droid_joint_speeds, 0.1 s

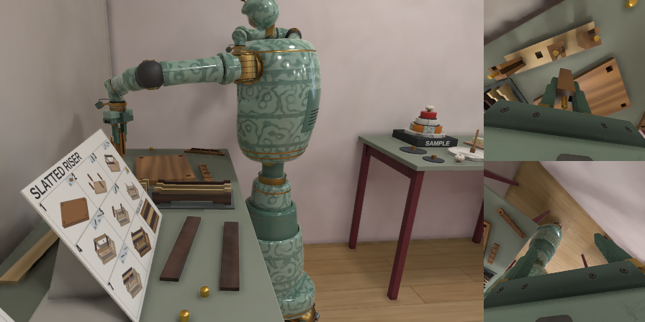R joints 166 63 -147 119 -96 106 -172, 361 -343 372, 0 -1 -100, -1 -100 1, 110. L joints 88 55 -96 81 115 -92 53, 519 382 138, 0 1 -100, -3 -100 -1, 27. Torso joints 379. Base. Camera -501 1325 485, 42 -85 -31, -89 -45 4

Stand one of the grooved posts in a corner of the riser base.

[0.01, 0.00, 0.00, 0.01, 0.00, 0.00, 0.01, 0.00, -0.04, -0.17, 0.09, 0.10, -0.03, -0.04, -0.45, 1.00, 0.000, 0.000, 0.000, 0.00]
